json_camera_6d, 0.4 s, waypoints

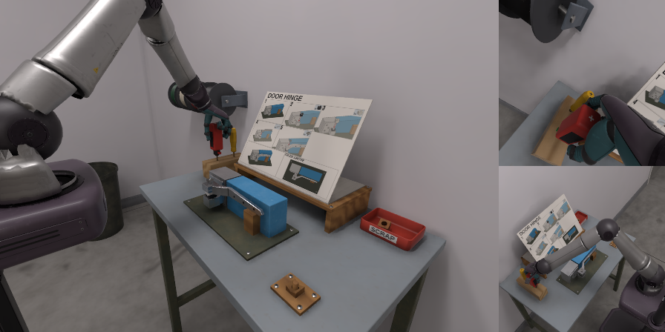R -129 -121 1005, -2 93 38, 81 -20 54, 59, tips 16 9 124, 24 84 126, 7 84 126, -10 41 62, -22 40 56. Base. Camera 416, -1 -94 -35
{"arm": {"position": [-0.129, -0.121, 1.005], "rotation": [-0.579, -0.320, 0.750, 0.815, -0.202, 0.543], "gripper": 0.059, "thumb": [0.016, 0.009, 0.124], "index": [0.024, 0.084, 0.126], "middle": [0.007, 0.084, 0.126], "ring": [-0.010, 0.041, 0.062], "little": [-0.022, 0.040, 0.056]}, "base": [0.000, 0.000, 0.000]}

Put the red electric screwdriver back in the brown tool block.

{"arm": {"position": [-0.130, -0.144, 0.997], "rotation": [-0.579, -0.320, 0.750, 0.815, -0.202, 0.544], "gripper": 0.059, "thumb": [0.016, 0.009, 0.124], "index": [0.024, 0.084, 0.125], "middle": [0.006, 0.084, 0.125], "ring": [-0.010, 0.041, 0.065], "little": [-0.022, 0.040, 0.059]}, "base": [0.000, 0.000, 0.000]}
